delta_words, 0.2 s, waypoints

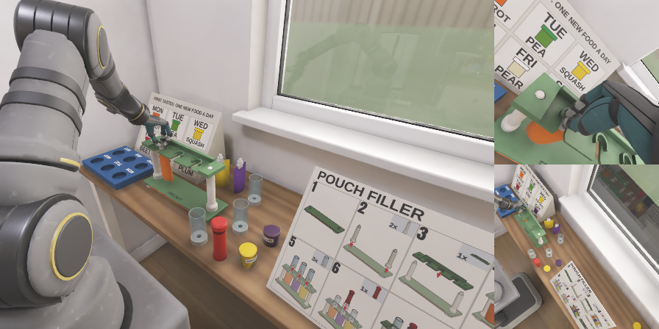R -269 355 724, 3 100 5, 69 -5 73, 2, tips 14 31 105, 18 45 106, 4 46 105. Base. Camera 532, 2 51 86, 100 -4 0

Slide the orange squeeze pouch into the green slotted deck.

R right 5 away 7 tipaway 1 tipright 1 close 2t502507498i500495499m500498499 B500500500
